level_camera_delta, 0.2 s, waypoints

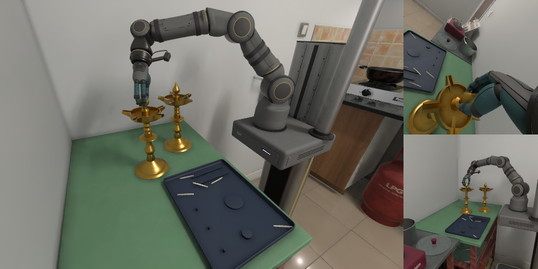R -176 192 565, 0 100 -1, 0 -1 -100, 24, tips 13 20 104, 18 57 106, 4 58 105. Base. Camera 467, 2 48 88, 100 -4 0

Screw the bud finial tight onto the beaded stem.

R499499499500565500485t501507499i499496499m500497499 B500500500
